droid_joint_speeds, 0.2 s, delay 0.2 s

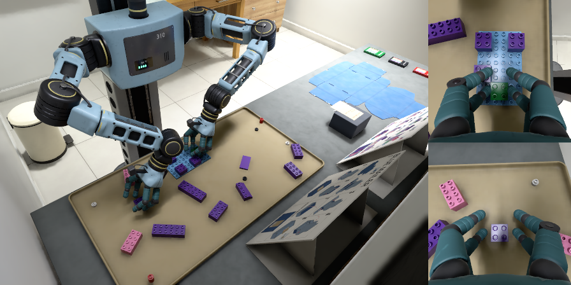R joints 99 36 -124 99 -104 96 66, 458 -297 41, -1 -63 -78, -100 3 0, 45, tips 19 -31 131, 19 31 131, -19 31 131, -19 -30 131. L joints 94 32 -114 113 -90 38 -100, 393 -26 43, 2 -50 -87, -100 -3 0, 21, tips 19 18 131, 19 -19 131, -19 -21 132, -19 20 131. Torso joints 615. Base. Camera 987 -468 805, -53 48 -70, 64 77 4

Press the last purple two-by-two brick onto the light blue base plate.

[0.00, 0.00, 0.00, -0.01, 0.00, 0.00, -0.01, 0.59, 0.000, 0.000, 0.000, 0.000, 0.000, 0.000, 0.000, 0.000, 0.000, 0.000, 0.000, 0.000, -0.01, 0.00, 0.00, -0.02, 0.02, 0.00, -0.03, 0.81, 0.000, 0.000, 0.000, 0.000, 0.000, 0.000, 0.000, 0.000, 0.000, 0.000, 0.000, 0.000, -0.002, 0.000, 0.000, 0.00]
